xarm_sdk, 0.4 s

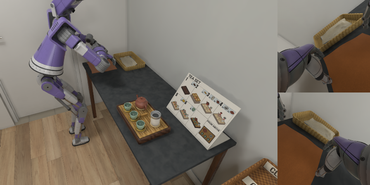R 411 11 822, 2 -1 -100, 100 -1 2, 80, tips 15 -1 124, 21 94 125, 4 94 125, -13 95 122. L 414 231 822, 3 0 -100, -100 1 -3, 80, tips 15 1 124, 21 -94 125, 4 -94 126, -13 -95 122. Base. Camera -65 -1518 1636, 38 72 -59, 89 -45 3
right.set_servo_cartesian([411.5, 10.5, 822.1, 178.8, 0.4, 89.5])
right.set_gripper_position(709)
right.move_thumb(14.7, -1.2, 124.4)
right.move_index(21.3, 94.0, 125.3)
right.move_middle(4.1, 93.9, 125.3)
right.move_ring(-12.7, 94.6, 121.8)
left.set_servo_cartesian([414.0, 230.7, 822.3, -178.5, 0.0, -90.5])
left.set_gripper_position(706)
left.move_thumb(14.9, 0.9, 124.5)
left.move_index(20.9, -93.8, 125.2)
left.move_middle(3.9, -93.9, 125.6)
left.move_ring(-12.9, -94.8, 121.8)
base.move(0.0, 0.0, 0.0)

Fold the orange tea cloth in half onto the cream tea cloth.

right.set_servo_cartesian([390.3, 10.5, 798.6, 178.9, 0.4, 89.6])
right.set_gripper_position(711)
right.move_thumb(14.8, -1.3, 124.4)
right.move_index(21.3, 94.2, 125.3)
right.move_middle(4.1, 94.1, 125.3)
right.move_ring(-12.7, 94.7, 121.8)
left.set_servo_cartesian([395.1, 230.4, 798.9, -178.6, 0.0, -90.6])
left.move_thumb(15.0, 0.8, 124.5)
left.move_index(20.8, -94.0, 125.2)
left.move_middle(3.9, -94.1, 125.7)
left.move_ring(-12.8, -95.0, 121.8)
base.move(0.1, -0.1, 0.0)
